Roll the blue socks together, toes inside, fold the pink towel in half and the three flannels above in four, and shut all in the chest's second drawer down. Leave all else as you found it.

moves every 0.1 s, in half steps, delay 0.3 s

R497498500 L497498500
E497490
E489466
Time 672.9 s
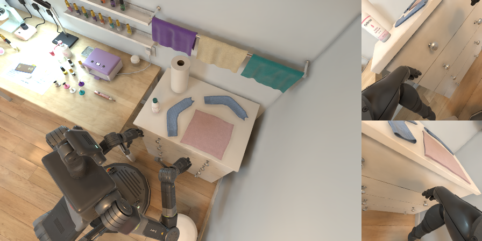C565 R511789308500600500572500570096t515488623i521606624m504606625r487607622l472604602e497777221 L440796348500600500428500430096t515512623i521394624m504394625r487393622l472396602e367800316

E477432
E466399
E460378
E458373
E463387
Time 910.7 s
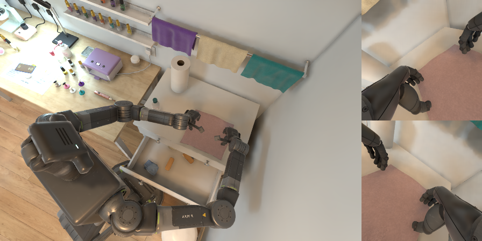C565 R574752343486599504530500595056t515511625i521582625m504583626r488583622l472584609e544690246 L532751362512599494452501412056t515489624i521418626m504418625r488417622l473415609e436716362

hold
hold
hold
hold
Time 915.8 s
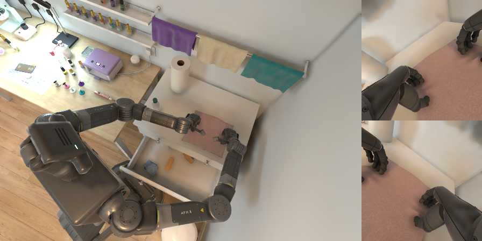C565 R575761344487599505530499595035t516526623i521574625m504578624r487577622l472578610e543696250 L534761362513599494453501412035t516474623i521426625m504422624r488423621l473422609e439713363

Rt499501501i500497500m500496500r500495500l500495500 Li500502500m500504500r500506500l500505500
R495506496i500497500m500496500r500496500l500496500 Lm500503500r500505500l500505500
Rt500503499i500496499m500496500r500496500l500496500 Lt500499500i500502500m500503500
Rt500507498i500495499m500496500r500496500l500497500 Lt500493499i500505499m500504500
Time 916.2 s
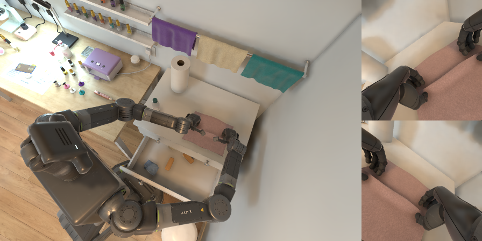C565 R575761344487599505530499595023t516532623i521568625m504572624r487569622l472571610e543696250 L534761362513599494453501412022t516467622i521432625m504429625r488431621l473429609e439713363

Rt501509498i500494499m500496500l500497500 Lt501488497i500507499m500504500r500502500l500501500
Rt501514495i500492498m500495499r500497500 Lt502481493i500511497m500506499r500503500l500502500
Rt502515494i500491497m500495499r500497500l501498500 Lt501484493i500510497m500506498r500504500l500503500
Rt502515494i499490497m500494499r500497500l501497500 L496506499t501487495i499510497m500506499r500504500l500504500
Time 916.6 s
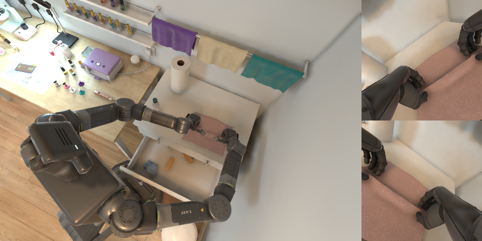C565 R575761344487599505530499595013t516537622i521563624m504566624r488565621l472566610e543696250 L534761362513599494453501412015t516464622i521436624m504433624r488434621l472433609e439713363

R497506497t502515494 Lt501488495i499510497m500505499
Rt502516493i499489497m500495499r500498500l500498500 L496504499t501487495i499511497r500502501l500503500
Rt502517493i500488497m500494499r500498501l500498500 Lt501486494i500512496m500505499r500502501
Ri500487496r500498501l500498500 Lm500506499r500502500l500502500
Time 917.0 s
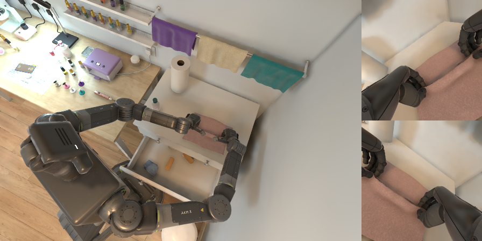C565 R575761344487599505530499595005t516542621i521561624m504562623r488561621l473563610e543696250 L534761362513599494453501412002t517456620i521439624m504439623r488439621l472437609e439713363

Rt502518492i500486496m500493499r500498500l500497500 Lt501485494i500513496r500503500l500502500
Rt502519491m500493498r500497500 Lt501485493i499514496m500506498l500502500
Ri499486495m500493498l500498500 Lt501484493m500506498l500502500
Rt502520491i499486495m500493498r500498500l500498500 Li499515495m500507498r499502500l500502500
Lt501483492
Rt502521491i500485495r500499500 Lt501482492i499515495m501507498r500502500l500502500
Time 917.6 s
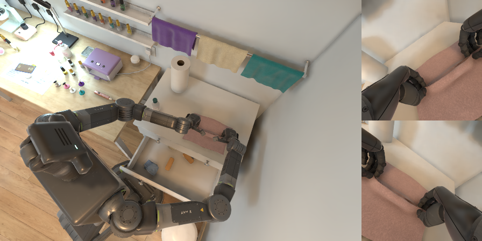C565 R575761345487599506530498595003t516542621i521560625m504560624r488557622l473559610e543696250 L534761362513599494453501412000t517455621i521440625m504441624r488443622l472441609e439713363

Rm501492497r500498500
R497506495t502521490l500499500 L494504501i499516494m501507497r500502500
R497500495t502522490i499484494 L494500501t501481491r500502500l500501500e502494504
R498494496m500492497r500498500l500499500 L497494500m500508497e504486508
R498484496497500500500 L497484500e504480511
R497474497i499483494m500491497l500499500 L496474499i498517494l501501500e506474512
R497462500 L496464499t501480490r500501500e506466518
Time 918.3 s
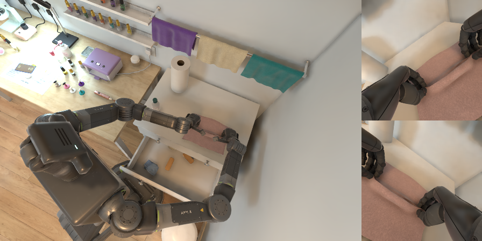C565 R575761344487599505530499595003t517542622i521559625m504560625r488555622l472557610e543696250 L534761361513599494453500412000t518455621i522440625m504442625r487446622l472444609e439712363

R497458500t502523489r500499500l500499500 L497458500l500501500e511458519
R498460499i498483493m500491496l500499500 L496458502t501479490i498517493m501508497r500501500l500501500e511456519
R498458499499500502500r500499500 L496458502e509454518
R498460499t502524488l500499500 L497460500r500501500e509454515
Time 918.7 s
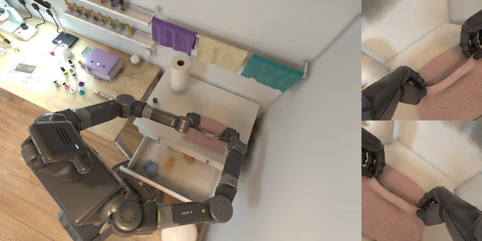C565 R575757344487599504530500595002t517542623i522559626m504559625r488554622l472556610e543693249 L534757361512599494453500412000t518456622i522441626m504443625r488447622l473445609e439708366

R497458500 L497460500l500501500e508460512
R497458500 L497458500i499518493e507470508
R497458500 L496460499e506476505
R498458499 L497458500i498518493
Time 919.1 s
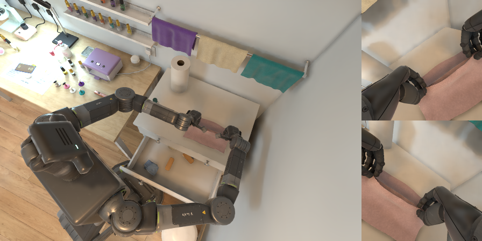C565 R575750344486599504530501595002t517542623i521559626m503558625r488553622l472554610e544690248 L534749362512599494453500411000t517455622i521441626m504443625r488448622l472446609e441699370

R498460499 L497460500t501478489r500501500
R497460500 L497458500m500508496
R497460500498500499500 L497462500t501478489
R497466500 L497468500
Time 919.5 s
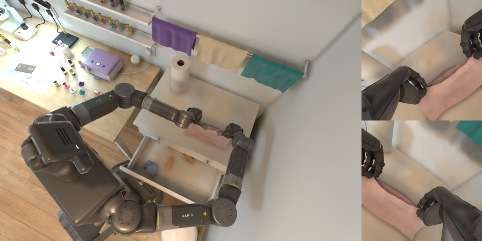C565 R575742344486599504530501595002t517542623i521559626m503558625r488553622l472554610e545687248 L534742362512599494453500411000t518456622i523442626m505443625r488448622l472447609e441694372

R497472500 L497474500
R497478500 L497480500499498502500
R497486500 L497486500
R498492499499500502500 L497492500500500500500
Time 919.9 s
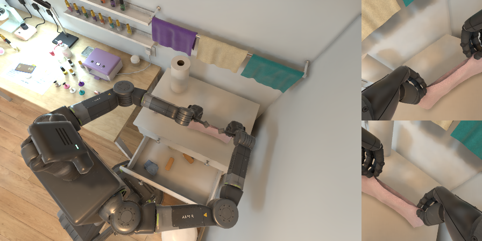C565 R575735344487599503530501595002t517542623i521559626m503558625r488553622l472554610e546684247 L534735362512599493453500412000t517455622i522441626m504444625r488449622l472447609e442690372

hold
hold
hold
hold
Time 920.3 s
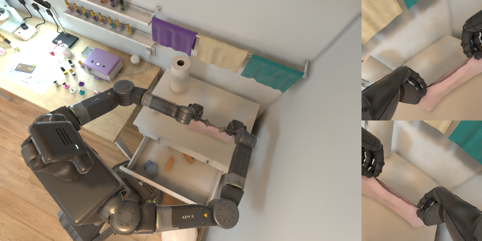C565 R575732344486599503530501595002t517542623i521559626m503558625r488553622l472554610e546683247 L534732362512599493454499411000t517455622i522441626m504444625r488449622l472447609e442689372

hold
hold
hold
hold
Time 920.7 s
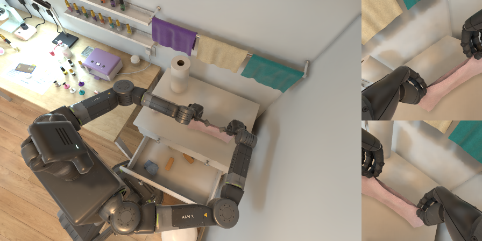C565 R575732344486599503530502595002t517542623i521559626m503558625r488553622l472554610e546683247 L534732362512599493454500411000t517455622i522441626m504444625r488449622l472447609e442689372

hold
hold
hold
hold
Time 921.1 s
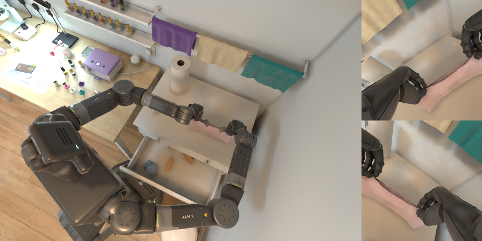C565 R575732344486599503530502595002t517542623i521559626m503558625r488553622l472554610e546683247 L534732362512599493454500411000t517455622i522441626m504444625r488449622l472447609e442689372

hold
hold
hold
hold
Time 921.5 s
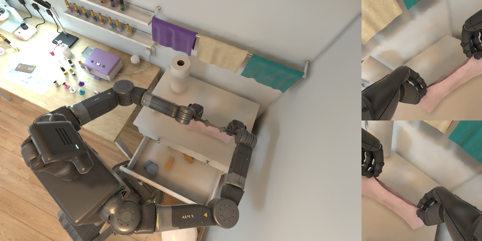C565 R575732344486599503530502595002t517542623i521559626m503558625r488553622l472554610e546683247 L534732362512599493454500411000t517455622i522441626m504444625r488449622l472447609e442689372

hold
hold
hold
hold
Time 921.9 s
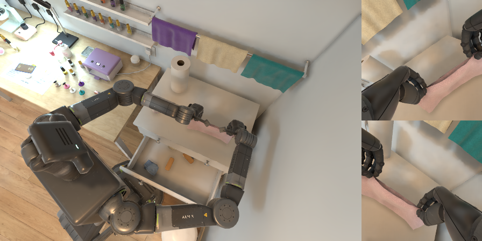C565 R575732344486599503530502595002t517542623i521559626m503558625r488553622l472554610e546683247 L534732362512599493454500411000t517455622i522441626m504444625r488449622l472447609e442689372

hold
hold
hold
hold
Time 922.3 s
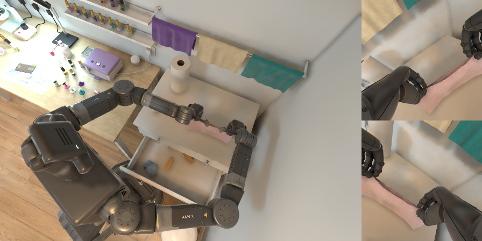C565 R575732344486599503530502595002t517542623i521559626m503558625r488553622l472554610e546683247 L534732362512599493454500411000t517455622i522441626m504444625r488449622l472447609e442689372

hold
hold
hold
hold
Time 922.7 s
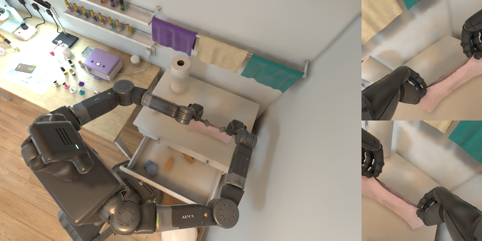C565 R575732344486599503530502595002t517542623i521559626m503558625r488553622l472554610e546683247 L534732362512599493454500411000t517455622i522441626m504444625r488449622l472447609e442689372

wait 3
R493496492501500498500 L493498489
R488496480 L489498478
R482498465 L485498465501502498500
R479498452 L480496455e507488498
R475498441503500500500 L476498444503504500500e506478499
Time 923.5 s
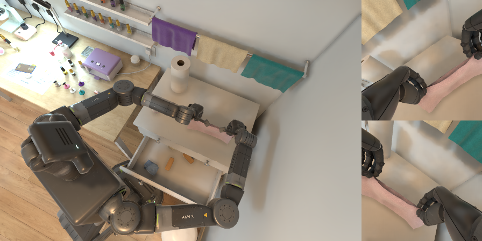C565 R575732344486599503530502595002t517542623i521559626m503558625r488553622l472554610e546683247 L534732361512599493454500411000t517455622i522441626m504444625r488449622l472447609e442689372

R472498433 L473496437503504500500e509482495
R470498429504500498500 L471500430e508498491
R469498431 L471500430501504498500
R469498434503500500500 L472500433501504498500
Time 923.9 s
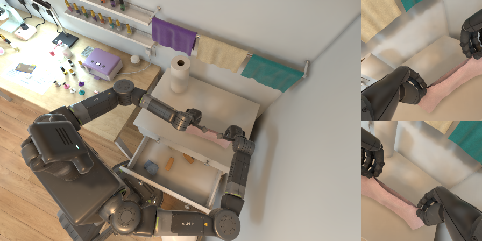C565 R572732335487599504530500595002t517542623i521559626m503558625r488553622l472554610e546683237 L531732353513599494453501412000t517455622i522441626m504444625r488449622l472447609e442688372

R469500434 L473500435501506498500
R472500433503500500500 L473500435
R472500436 L473500437500504500500
R472504436500500500500 L474504437499504502500e517504475
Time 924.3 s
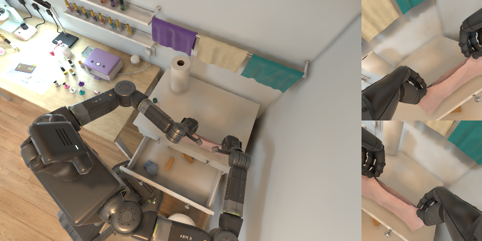C565 R566732322488599506530498595001t517542623i521559626m503558625r488553622l472554610e543681221 L526733340513599495450503413000t517455622i522441626m504444625r488449622l472447609e444688370

R472512436496498502500 L472512436497504503500e517508473
R472524436494496501500 L473524435496504505500e517516470
R472534436493496502500 L473534435495504503500e515526469
R472542439493498502500 L475542439495504503500
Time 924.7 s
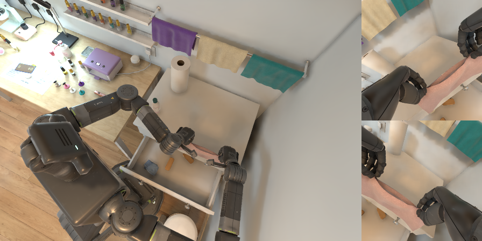C565 R561733309488599508531496595001t517542623i521559626m503558625r488553622l472554610e538680208 L521733327514599495448503415000t517455622i522441626m504444625r488449622l472447609e447690366

R477546446493498502500 L476546447495502503500
R480548458493496502500 L480548458495502503500e500544472
R482550468493496502500 L482550468493502505500
R486552476493498502500r500499500 L486554476492502504500
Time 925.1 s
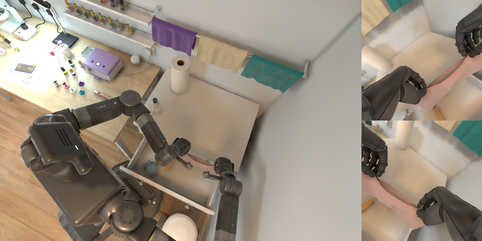C565 R556740296487599503529501596002t517542623i521559626m503558625r488553622l472554610e533678198 L516740314511599492445499416000t517455622i522441626m504444625r488449622l472447609e449694361

R488556480490498502500 L489556478492502504500
R489562481490498502500 L489562481492502504500e485552480
R491564485490498502500 L491566482493504505500e478566477
R491570485490498502500 L492572488493504505500e472570475
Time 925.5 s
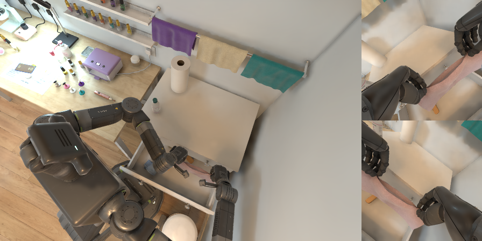C565 R553750289486599499527505596002t517542623i521559626m503557625r488552622l472554610e531677195 L513750307508599488445494417000t517455622i522441626m504444625r488449622l472447609e449702357

R492572488490498502500 L493572489493502505500e470566473
R493568492493498502500 L493568492492500504500e473552476
R495558496494498501500 L495558496493502502500e476544478
R497544500496498499500 L497544500496502502500e480534484
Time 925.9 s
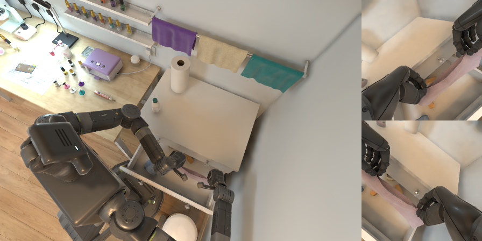C565 R551763285484598492525512596002t517541623i521559626m503557625r488552622l472554610e533681198 L511763303504598483443488419000t517456622i522441626m504444625r488449622l472447609e445714353

R497532500 L497532500e484528485
R499516502497500500500 L499516502499500502500
L497506500
R499498502500500500500
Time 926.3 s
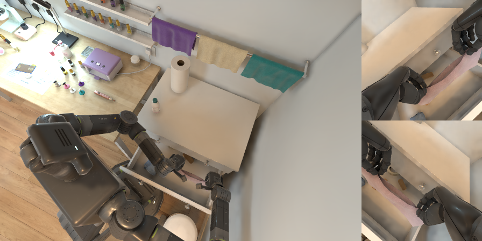C565 R551775284483598488524516596002t517541623i521559626m503557625r488552622l472554610e535685202 L511775302502598479442484420000t517456622i522441626m504444625r488449622l472447609e439723349

hold
hold
hold
hold
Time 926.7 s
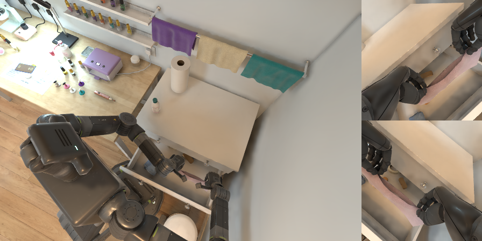C565 R551778284483598487524517596002t517541623i521559626m503557625r488552622l472554610e535686203 L511777302501598478443483420000t517456622i522441626m504444625r488449622l472447609e438725348

hold
hold
hold
hold
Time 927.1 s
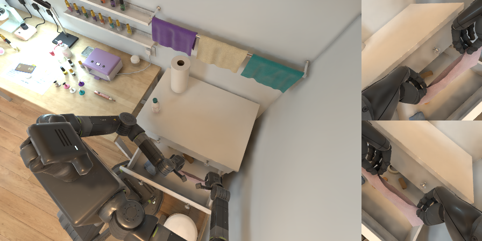C565 R551778284483598487524517596002t517541623i521559626m503557625r488552622l472554610e535686203 L510777302501598478443483420000t517456622i522441626m504444625r488449622l472447609e438725348

R497500500 L500500500
R497514500e498518499 L500512500e501516498
R497532500e498544496 L497532500e503536500
R497550500499500502500e497564495 L497550500e503554503
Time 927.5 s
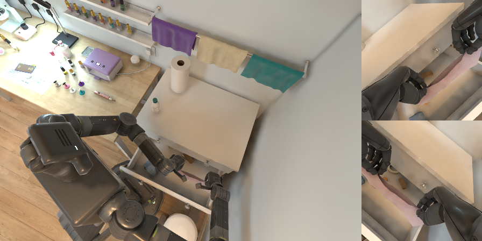C565 R551778284483598487524517596002t517541623i521559626m503557625r488552622l472554610e535686203 L510777302501598478443483420000t517456622i522441626m504444625r488449622l472447609e438725348

R497558500e497570495 L497558500e504560501
R499554502e498564496 L500552500498500499500e506558502
R499546502e498558496 L499546502e507554503
R500540500e499552494 L499540502e509552505
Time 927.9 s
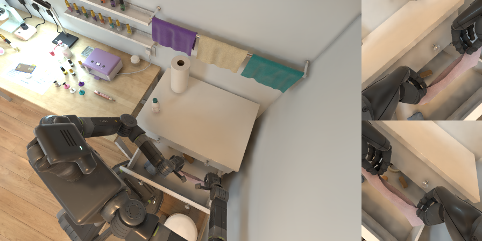C565 R551784283483598487524517596002t517541623i521559626m503557625r488552622l472554610e535693203 L510783302501598478443483420000t517456622i522441626m504444625r488449622l472447609e438731348

R497534500e498548493 L499534502500500500500e512550504
R499516502e498536490 L499520502e513540506
Re498520493 L499504502
hold
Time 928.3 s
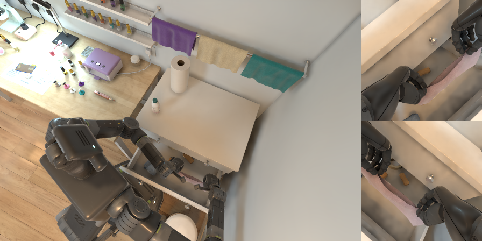C565 R551794283482598487524517596002t517541623i521559626m503557625r488552622l472554610e534705202 L510794302501597478443482420000t517456622i522441626m504444625r488449622l472447609e439742349

hold
hold
hold
hold
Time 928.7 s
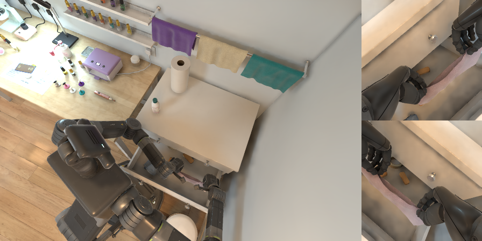C565 R551796284482598487524517596002t517541623i521559626m503557625r488552622l472554610e534709201 L511796302501597478443482420000t517456622i522441626m504444625r488449622l472447609e441747351

R499498502
hold
hold
hold
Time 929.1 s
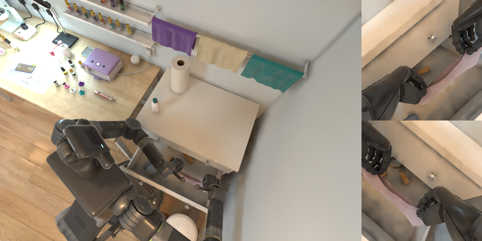C565 R551796284482598487524517596002t517541623i521559626m503557625r488552622l472554610e534709201 L510796302501597478443482420000t517456622i522441626m504444625r488449622l472447609e441747351

hold
hold
hold
hold
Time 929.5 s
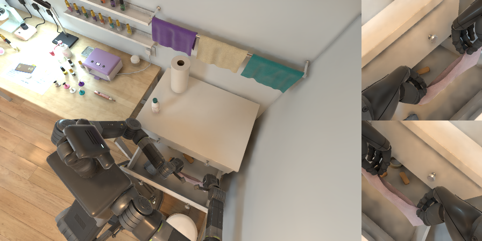C565 R551796284482598487524517596002t517541623i521559626m503557625r488552622l472554610e534710201 L510796302501597478443482420000t517456622i522441626m504444625r488449622l472447609e441747351

R495508496 L497508497
R493520492498498499500 L493520492
R490536487496498499500 L491536485499500502500
R488544483496498499500 L489546481497502503500e485524475
R486550479494498501500 L488552480495502503500e477532468
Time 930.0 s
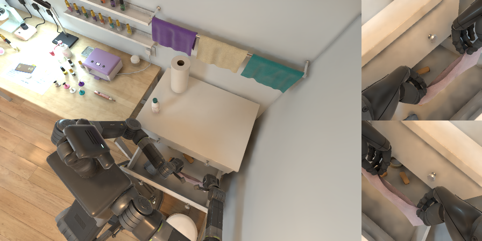C565 R550797283482598487524517596002t517541623i521559626m503557625r488552622l472554610e534710201 L510797301501597478443482420000t517456622i522441626m504444625r488449622l472447609e441747350

R486550479494498501500 L487552481495502503500
R487550481494498501500 L487550481
R488550483494498501500 L488548483497502503500e484522472
R489542486496498499500 L490542484e483524471
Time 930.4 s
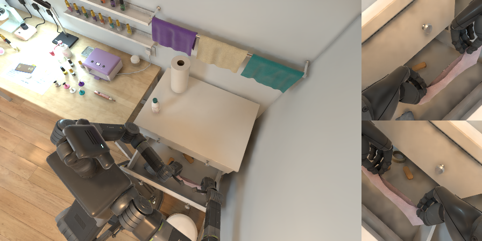C565 R549806280483597483522520595002t517541623i521559626m503557625r488552622l472554610e534713201 L508806298499597476442479421000t517456622i522441626m504444625r488449622l472447609e438752346

R492530488 L492530488496500502500e485520475
R495514493498500499500 L495516493e491510485
Le496502492
hold
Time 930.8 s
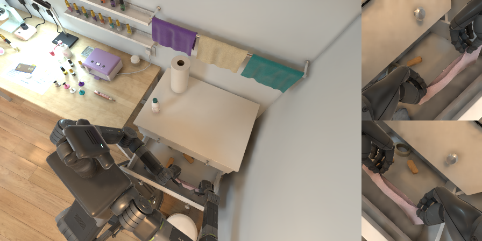C565 R546816276483596480521523595002t517541623i521558625m503557625r488552622l472554610e533717203 L506816294496597474442477422000t517456622i522441626m504444625r488449622l472447609e434756341

hold
hold
hold
hold
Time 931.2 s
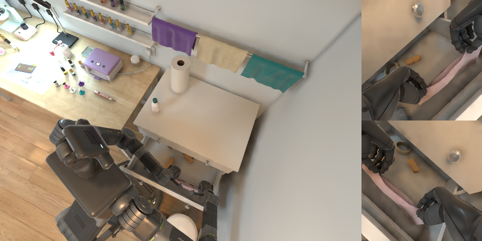C565 R546817275483596480521524595002t517541623i521558625m503557625r488552622l472554610e533718203 L506817294496596473442476422000t517456622i522441626m504444625r488449622l472447609e433758339

hold
hold
hold
hold
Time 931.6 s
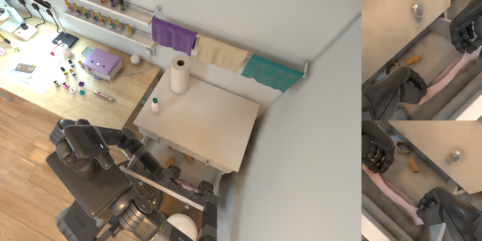C565 R546817275483596480521524595002t517541623i521558625m503557625r488552622l472554610e533718203 L506817294496596473442476422000t517456622i522441626m504444625r488449622l472447609e433758339

hold
hold
hold
hold
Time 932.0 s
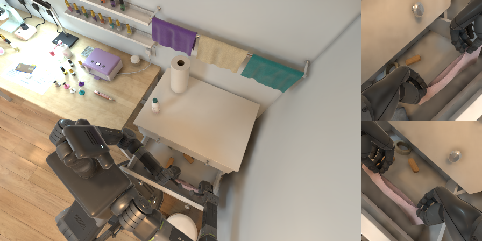C565 R546817275483596480521524595002t517541623i521558625m503557625r488552622l472554610e533718203 L506817294497596473442476422000t517456622i522441626m504444625r488449622l472447609e433758339

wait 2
R499500502 L499500502
R501504506 L499504504
R501506508 L501506506
R501508508499500502500 L501508508
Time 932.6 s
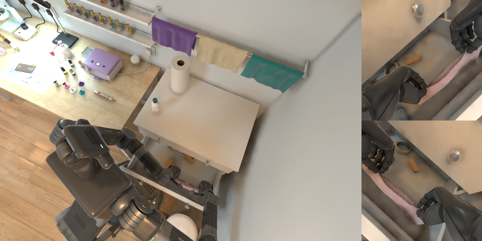C565 R546817275483596480521524595002t517541623i521558625m503557625r488552622l472554610e533718203 L506817294497596473442476422000t517456622i522441626m504444625r488449622l472447609e433758339

R502508507 L502508507
R501508508 L501510508
R501508508 L501508508
R501508508 L501508508
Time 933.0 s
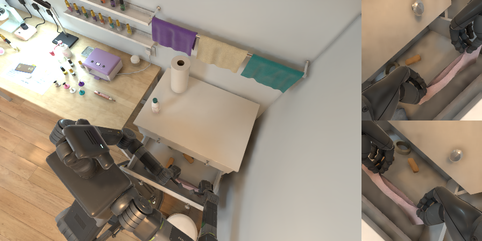C565 R547818276482596480521524595002t517541623i521558625m503557625r488552622l472554610e533719204 L506818295497596473442476422000t517456622i522441626m504444625r488449622l472447609e433758339

R502508507 L502506507
R502506507 L504508508502502501500
R502508507 L504508508
R501508508 L501508508
